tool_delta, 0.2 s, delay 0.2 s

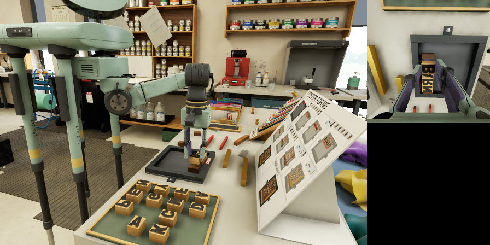R 42 306 675, 0 100 0, -95 0 31, 33. Base. Camera 365, 0 29 96, 100 -2 0

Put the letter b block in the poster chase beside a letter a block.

R499500521500500500494 B500500500
